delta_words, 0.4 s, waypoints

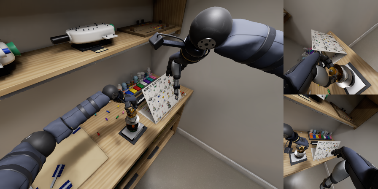R 114 249 362, 0 100 0, -3 0 100, 96, tips 15 -12 123, 21 106 124, 4 106 125, -13 107 122, -28 104 102. L -63 543 486, 0 100 0, -69 0 -72, 28, tips 17 -25 124, 23 -67 124, 7 -69 125, -9 -40 58, -22 -40 53. Base. Head -2 41. Camera 776, 0 65 76, 100 0 0

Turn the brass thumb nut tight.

R right 0 L right 1 down 1 away 1 ccw 44 close 1t500500500i499501499m500500500r500500500l500500500 B500500500
